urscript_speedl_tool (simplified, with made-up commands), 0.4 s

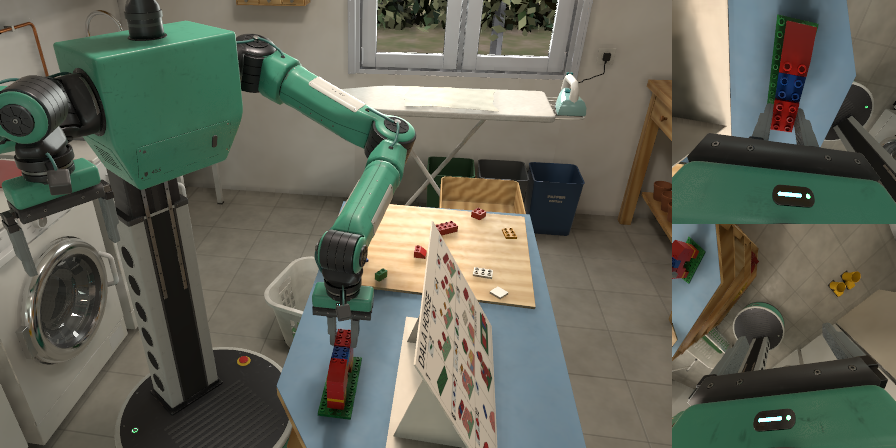R -386 427 672, 0 100 0, -71 0 -71, 110. L 3 751 834, 0 100 1, -98 0 17, 31. Base. Camera 840, -1 50 86, 100 2 0

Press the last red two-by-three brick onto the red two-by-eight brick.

right: speedl(in_tool([-0.001, 0.000, 0.000, 0.00, 0.00, 0.00]), a=5)
right: rq_move(0)
left: speedl(in_tool([-0.002, 0.001, 0.022, 0.00, 0.00, 0.00]), a=5)
left: rq_move(253)
set_base([0.000, 0.000, 0.000])
